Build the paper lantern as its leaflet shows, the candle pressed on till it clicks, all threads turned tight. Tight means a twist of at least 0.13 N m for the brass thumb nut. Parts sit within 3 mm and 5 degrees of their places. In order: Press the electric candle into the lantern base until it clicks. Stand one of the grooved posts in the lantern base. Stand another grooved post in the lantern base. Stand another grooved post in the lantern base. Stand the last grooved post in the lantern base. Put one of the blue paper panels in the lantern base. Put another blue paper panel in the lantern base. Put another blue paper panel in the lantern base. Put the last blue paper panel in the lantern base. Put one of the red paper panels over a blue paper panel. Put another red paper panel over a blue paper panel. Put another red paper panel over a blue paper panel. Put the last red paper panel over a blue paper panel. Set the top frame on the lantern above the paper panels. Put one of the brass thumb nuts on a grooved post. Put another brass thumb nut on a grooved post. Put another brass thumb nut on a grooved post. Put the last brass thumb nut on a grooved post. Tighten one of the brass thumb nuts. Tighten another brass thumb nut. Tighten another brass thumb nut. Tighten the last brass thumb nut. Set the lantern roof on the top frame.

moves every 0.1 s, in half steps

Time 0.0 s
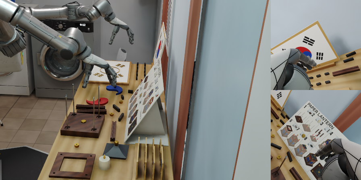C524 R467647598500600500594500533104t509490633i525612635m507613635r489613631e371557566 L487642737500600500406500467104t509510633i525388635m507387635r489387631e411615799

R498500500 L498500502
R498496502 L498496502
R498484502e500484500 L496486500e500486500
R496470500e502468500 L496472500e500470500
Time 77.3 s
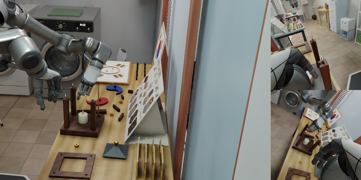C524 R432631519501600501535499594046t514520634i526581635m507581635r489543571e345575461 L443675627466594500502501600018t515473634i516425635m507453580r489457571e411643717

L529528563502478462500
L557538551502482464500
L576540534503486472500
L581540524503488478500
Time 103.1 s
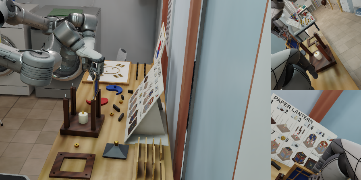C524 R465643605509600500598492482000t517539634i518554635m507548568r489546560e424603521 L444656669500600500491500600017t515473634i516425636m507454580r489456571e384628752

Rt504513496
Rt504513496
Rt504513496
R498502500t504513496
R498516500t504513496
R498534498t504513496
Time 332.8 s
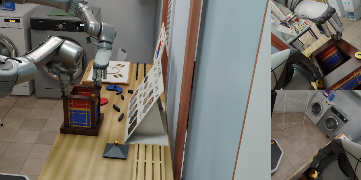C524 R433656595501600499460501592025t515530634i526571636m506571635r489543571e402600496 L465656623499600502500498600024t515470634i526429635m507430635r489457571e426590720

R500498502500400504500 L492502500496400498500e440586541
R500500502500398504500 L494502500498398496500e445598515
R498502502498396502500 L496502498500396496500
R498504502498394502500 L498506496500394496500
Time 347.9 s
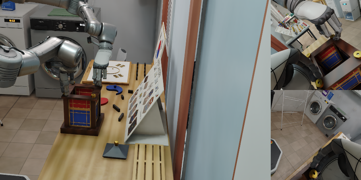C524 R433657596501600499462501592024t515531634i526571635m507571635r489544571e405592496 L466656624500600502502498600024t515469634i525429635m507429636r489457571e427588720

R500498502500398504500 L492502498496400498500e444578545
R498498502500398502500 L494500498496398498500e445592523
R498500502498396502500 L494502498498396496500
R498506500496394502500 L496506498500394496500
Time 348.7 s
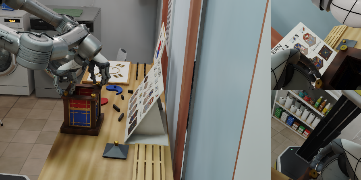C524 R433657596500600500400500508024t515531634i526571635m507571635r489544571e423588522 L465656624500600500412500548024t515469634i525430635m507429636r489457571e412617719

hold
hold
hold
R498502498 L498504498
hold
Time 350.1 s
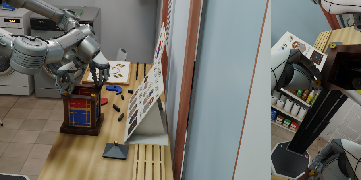C524 R433657596500600499409501542013t516536634i526564636m507565636r489544571e420590516 L465657623500600501435499576013t516465635i525436635m507436635r489457571e414611723

R498502498502598500500t502519493i498491496m499489495r500500497 L498500500500598500500t502482493i499506497m499508496r500499497
R496500496502600500500t503530487i497485494m499485493 L498500502500600502500t503474490i498510496m499512494r500500497
R496500496502598498500t502526489i497486494m500487494r500500497 L500500502498596502500t502476491r500500497
R496500498502598498500t502525489r500500497 L500498500498596502500t502476490i498511496r500500497
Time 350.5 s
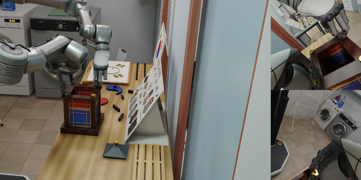C524 R433658596500600498463502593008t517539633i526563635m507563635r489544568e409591499 L465658624501600501503499600008t517461633i525435635m506438635r489456568e424590724

R496500498502598498500t502523491i497487495r500500497 L498498498500598502500t502478491r500500497
R496500498502600498500t501521492i497488496m499489495r500500497 L498498498500602502500t501479492i498511496r500500497
R494500500504604498500t501519493r500501497e421598480 L498496496500606502500t501480492r500499497
R494500502504606496500t501518493i497490496m499491496r500501497 L498498496500606502500t501481492i498510496m500510495r500499497
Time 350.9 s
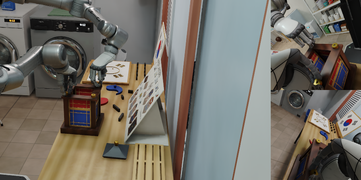C524 R432658596499600499538501592008t517538633i526563635m507563635r489544564e394603490 L466658624501600499573500569008t517461634i525436635m506438635r489456564e433588708

R494500502502606496500t501516495i498491497m500492497r500501497 L496498496502606502500t501482493i498509497m500509496r500499497
R496500502500606498500t500514495m500493497r500501497 L496498498502606502500t501482493
R496500502500604498500t500514495i499491497 L496498498504604500500t500482493r500499498e521488397
R496500502498574496500t500513495i498492497r500501499 L496498498504574500500t500482494
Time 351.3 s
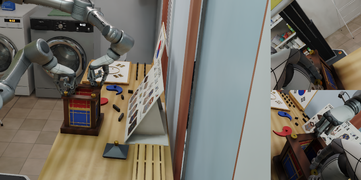C524 R432658596499600501592500540009t517538633i526563635m507563635r489546561e383629502 L465658623500600499600500499009t517462634i525436635m506438635r489455561e439587686

R496500502498532498500t500513496r500501499 L496498500502532500500t500482494r500498499
R498500502t500514495 L498498500502508500500t500482494
Rt500511496i499493497m499494497 L498498500t499486495i499506498m500507497
Rt500511497i499494498m500495498 Lt499490496i500505498m500505497
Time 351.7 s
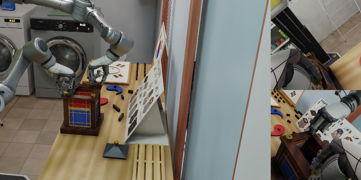C524 R432658596500600500594500533009t516538633i526563635m506563635r489546560e382633506 L465658623500600500600500492009t517462634i525435635m506437635r489453560e439587683

Rt500511497 Lt499490496
Rt500513496i498493498m500494497 Lt499490496i499505498
R498498502t500512496 L496496502t499487496i498506498m500507497
Rt500512496i498494498 L496494502t499484495i498508498m500508497
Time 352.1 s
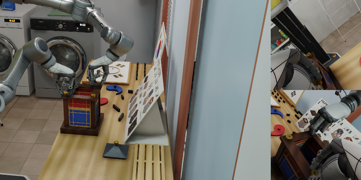C524 R432657596500600500594500533009t516537634i526563635m507563635r489546560e383633506 L465657623500600500600500492010t517462634i525435635m506437635r489453560e439587683

Rt499511496m500495498 Lt499482494i499508497m500509496
Rt499511496i499494498 Lt500481493i499510497m500510496
Rt499511497 L498496500t500480492i498510496m499510495
Rt499511497 Lt500479492m499511495
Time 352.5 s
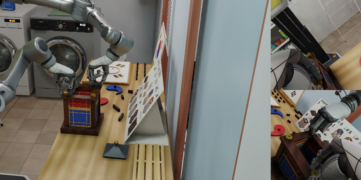C524 R432657596500600500594500533010t516537634i526563635m507563635r489546560e383633506 L465657623500600500600500492009t517461634i526436635m507437635r489453560e439587683

Rt499511497 Lt499481493m499510495
Rt499510497i499495498m500496498 Lt499484494i499508497m500508496
R496498500500498498500t500504499i499498499m500498499 L496496500t500493498i500503499m500503499
R496498500500496498500t500499500i500501500m500501500 L494496500500496500500t500500499i500499500m500499500
R498498500500492500500 L496496500500490500500t500501500
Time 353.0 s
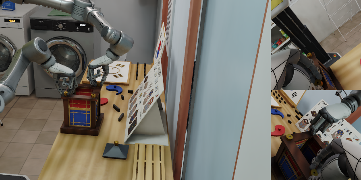C524 R432657596500600500594500535012t516536634i526564635m507564635r489546560e383632506 L465657623500600500600500494012t516464634i526435635m506437635r489453560e439587683

R498498500500484500500t500499500 L496498500500484500500i500499500m500499500
R498498500500466500500t500499500i500501500m500501500 L496498500500466500500t500499500i500499500m500499500
R498498498500446500500t500498500i500502500m500502500 L498496502500446498500t500500499i500498500m500497500e494498546
R498498500500424500500t499495500i500506500m500506500r500499502 L498496502500426498500t500502499i500496500m500495500
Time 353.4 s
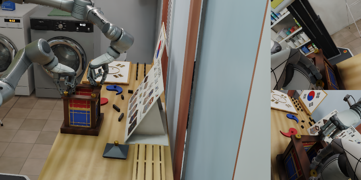C524 R432657596501600499577500563016t516534634i526566635m507567636r489546560e384625499 L465656623501600501597499526014t516464634i526433635m506435635r489453560e439587689

R498500500500408502500m500506499r500499506 L496500504498408500500t500503499m500496500
R498500500500398502500r500499506 L498502504498396500500i500499500e471506602
R500498498502396502500i499501500m500501500r500499506 L498502504498394500500t500501500
R502498498502396504500r500499505e576382504 L498502504498396498500t500501501i499500500m500498500r500502504
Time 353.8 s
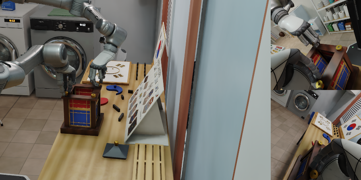C524 R432657595501600498511501599024t515531634i526571635m507571635r489545567e396601490 L465656623500600502551498586020t516467633i526431635m506432635r489453560e433587709

R502498498500396504500r500498505 L496502504498396498500t500501501i500499500r500501505
R500498500500398502500r500499503 L494502502496398498500t500501501m501498500r500501506e458512574
R500496502500400502500 L492502500496400498500t500501500r500501506e443568559
R500498502500398504500 L494500498496400498500t500501500e434612535
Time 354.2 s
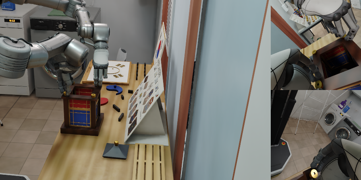C524 R433657595502600500438501579024t515531634i525571635m507571635r489543571e411586500 L464656623499600502476498597023t515469634i526430635m507429635r489455568e423593724

R498500502498398504500 L496502500498396496500r500502504
R498502502498396502500 L496506500500394496500
R498506502496396502500 L498508498500396496500
R500504502496426502500 L498506498500426496500
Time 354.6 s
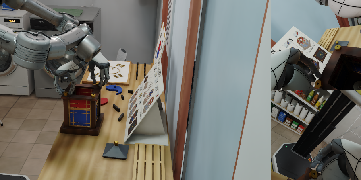C524 R433657596501600501401500515024t515531634i525571635m507571635r489543571e422586518 L464657623499600500416499554023t515469634i526430635m507429635r489457571e413616721

R498502500496470502500 L496502498500468496500
L496502498
hold
hold
hold
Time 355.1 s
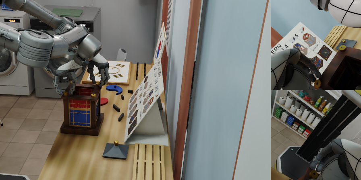C524 R433657596500600500400500508024t515531634i525571635m507571635r489543571e424586522 L464657623500600500412500548023t515469634i526430635m507429635r489457571e411620718

hold
R498502498 L500504498
hold
L498502500
R498502500
hold
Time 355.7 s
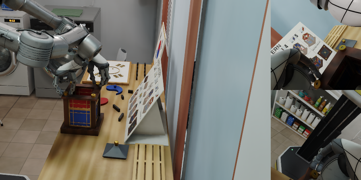C524 R433657596500600500400500508024t515531634i525571635m507571635r489543571e423586522 L465657623500600500412500548023t515469634i526430635m507429635r489457571e411620718

Rt500502500i500497500m500498500 L498500500500502500500t500499500i500501500m500502500
R498502502t501504500i500495500m500495500 L498502502t501496500i500503500m500505500
R500502504500504500500i500495500 L498502502500504500500
R498500502500510500500t501504500i500495500m500495500 L498500502500510500500i500503500m500505500
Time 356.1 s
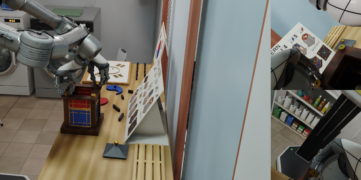C524 R433657596500600500400500510017t516534634i525566636m507567635r489543571e424586522 L464657623500600500413500549017t516466634i526432635m507433635r489457571e411619719

R498500500502518498500t500503500i500496500m500495500 L498500502500520500500t500497500i500503500m500504500
R498502500502538498500t500503500 L498500500500538500500i500503500
R498502498500562500500t500507498i499495498m500497498e475500449 L498502498500560500500t500497501i500499501m499500500
R498502498500584500500t502519493i498490496m500493496r500500497 L498502500500584500500t500492498i499503499m500504498
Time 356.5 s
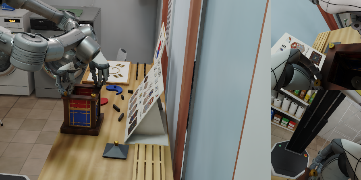C524 R433657596500600499411501546011t516536634i526564636m507563635r489543571e420587515 L465658624500600501438499578013t516464635i526434636m506436635r489457571e413612723

R498502498502598500500t503527489i497486494m499489494 L498500500500600502500t502479492i498510497m499511495r500499497
R496500498504602498500t502524490i498487495m499491495r500500497 L500500500498602502500t503470486i497515494m499516492r500500497
R496500498502602498500t502524491i498486495m499490496r500500497 L500498500498600502500t502476490i498511496m499513494r500500497e551426470
R496500498502602498500t502523491m500491496r500500497 L500498500498602502500t502476490i498511496m500512495r500500497
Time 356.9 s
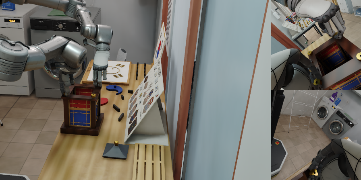C524 R433658596500600498459502591008t517538633i526563635m506562634r489543567e409588498 L465658624501600501500499600007t517461633i525436635m505438634r489457568e424593723

R496500500502604498500t502522491i497487495r500500497 L500496498498604502500t501478491r500500497
R494500500504606498500t501520493i497488496m500492497r500501497 L498496496500606502500t501479492m501511496r500500497
R492500502504606496500t501517494i497489496m500494497r500501497e419614486 L498496496500606502500t501481492i498511496r500499497
R494500502502604496500t501516494i497490496r500501497e427630516 L496498496502608502500t500482494i498510497m500510496r500499497
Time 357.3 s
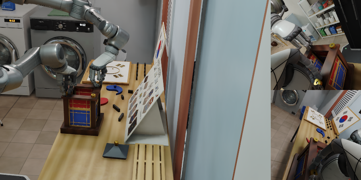C524 R432657596499600499545501589008t517538634i526563635m506562634r489544563e394603490 L465658624501600499578500563008t517461633i526436635m507438635r489456564e433591706

R494500502502606496500t500514495i498491497m500495498 L496498498502606500500t500484494i499508497m500508496r500499497
R496502504500606496500t500513496i498492497m500496498r500501498 L498498498502606500500t500485495i499507498r500499498
R496500504500596498500t500512496 L498498498504596500500t500487496i499506498m500506497r500499498
R496500502500558498500t500513496r500502499 L498498500504558500500t499488496i498505498r500498499e511486443
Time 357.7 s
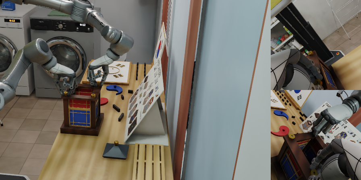C524 R432658596499600501593500537009t516537634i526563635m507562634r489546561e384629503 L465658623500600499600500495009t516462634i526436635m507438635r489454561e438589686

R496500502t500513496 Lt499488496
Rt500514495i498491497 Lt499491497i499504499m500505498
R498500502498500498500t500514495i498490497m500495498 Lt499492498m500504498
Rt500514495 Lt499491497m500505498
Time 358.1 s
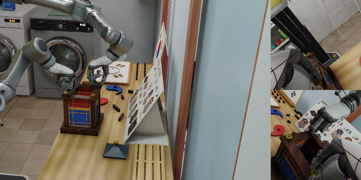C524 R432658596500600500594500533009t516538634i526563636m507562634r489547560e384631505 L465658623500600500600500492010t516462634i526436635m506437635r489453560e439588683

Rt500515495 Lt499491497
Rt500515495i498490496 Lt499491497
Rt500514495 Lt499492497
R498500502t500514495 L496496502t499492498
R498498504t500514495i498491497 Lt499492498
Rt500515495 Lt499491497
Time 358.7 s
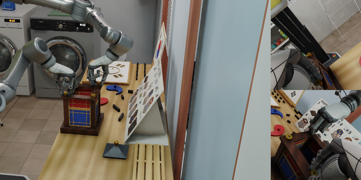C524 R432657596500600500594500533009t516537634i526563635m507562634r489547560e384631506 L465657623500600500600500492010t516463634i526436635m506438635r489453560e439588683

Rt500516495 Lt499491497m500504498
Rt500515495 Lt499491497i499503499
Rt500514495m500496498 Lt499492498
Rt500507498i499496498m500498499 Lt499496499i500501499m500502499
R496500502500498500500t500499500i500501500m499500500 L498496504500498500500t500501500i501500500m500501500
R496500502500492500500m500501500 L498496504500492500500i500499500m500499500
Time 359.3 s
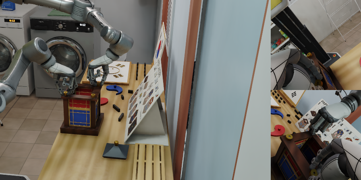C524 R432657596500600500594500535011t516536634i527564636m506563635r489547560e384631506 L465657624500600500600500494012t516464634i526435635m506437636r489453560e439588684

R496498502500486500500t500499500 L498498504500486500500
R498496502500470500500i500501500m501501500e510464467 L498498504500470500500t500501500i499499500m500499499
R498496500500450500500t500498500m500501500 L498496502500450500500i500498500m500499499
R498498500500428502500t499495500i500506500m500506500r500499501 L498498502498430500500t499505500i500495500m500495499r500501501
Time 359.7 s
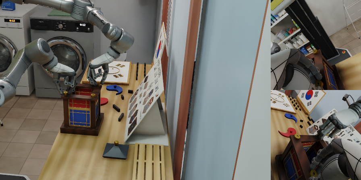C524 R432657596501600499579500561015t516534634i527565636m507565635r489547560e386624499 L465656624500600501597499523015t516465634i526433635m507435635r489453560e438588689

R498500500500410502500t499494500m500507500r500498505 L498500504498410500500m500493500r500502505e480508585
R498500500500400502500t499496500i499505500r500497507 L496502504498398500500m500495500r500503507
R500500498502396502500t500499500i499502500m500502500r500498507 L496500502498396500500r500502507
R500500498502396502500t500501500r500499506 L498500504498394500500r500501506
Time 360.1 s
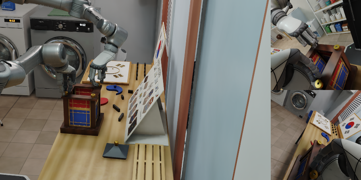C524 R432657596501600499515501599025t515530634i526571636m507572635r489544568e397600490 L465656624500600502555498584024t515469634i526429635m507429635r489456568e432590708

R502498498502396502500m500499500e578396530 L498502504498394498500e460496590
R502498498500398504500 L494502502498396498500
R500498502500400504500r500500501 L492502500496400498500r500500501e449546561
R498498502500398504500 L492500498496400498500e442586539
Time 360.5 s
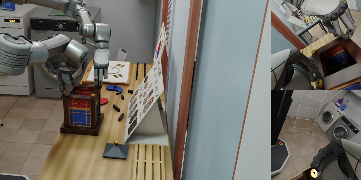C524 R432657596501600500442501581024t515531634i525571636m507571635r489544571e411584500 L465656625499600502480498598024t515469634i526429635m507429635r489456571e423593724

R498498502498396502500 L494500498496396496500e445598515
R498502502498394502500 L496502496498396496500
R498506502496396502500 L496508496500396496500
R498506500496420502500 L498508498500418496500
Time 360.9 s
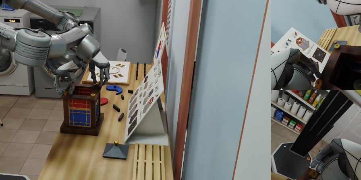C524 R432657597501600501402500518024t515531634i525571636m507571635r489543571e422584518 L465657624499600500418499557024t515469634i526429635m507429635r489456571e413614722

R498504500496460502500 L496502498500460496500
hold
hold
hold
L498502500500500500500
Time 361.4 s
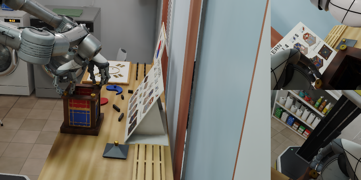C524 R432657597500600500400500508024t515531634i525571636m507571635r489543571e424584523 L465657624500600500412500548024t515469634i526429635m507429635r489456571e412619719

hold
R498502498
hold
R498502498
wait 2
R496502498500502498500t500501500i500498500m500498500 L498500498500502500500t500498500i500502500m500501500
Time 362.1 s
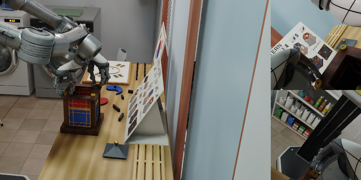C524 R432657596500600500400500508024t515531634i525571636m507571635r489543571e424584523 L465657624500600500412500548024t515469634i526429635m507429635r489456571e412619719

R496502498500506498500t501504500i500494500m500495500 L500502498500504500500t501495500i500505500m500505500
R498500500502508500500 L500502500500508500500i500505500
R500500500502516500500t501504500i500494500m500495500 L498502500500516500500t501496500i500505500m500505500
R498502500500536500500t500503501m500496500 L498500500500536500500t501496500i500504500m500505500
